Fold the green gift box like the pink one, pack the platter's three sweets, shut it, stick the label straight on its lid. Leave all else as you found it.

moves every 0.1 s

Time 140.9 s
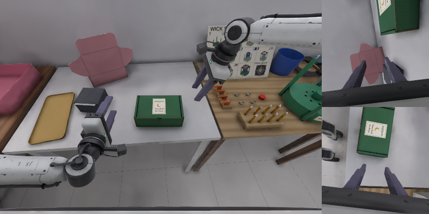C551 R536604353476597507500493600060e599521292 L449604338499524597500597476059e378566266 E500552

hold
hold
hold
hold
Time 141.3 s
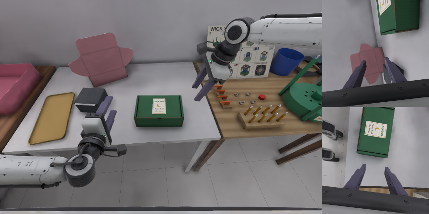C551 R536604353476597507500493600060e599521292 L449604338499524597500597476059e378566266 E500552

done
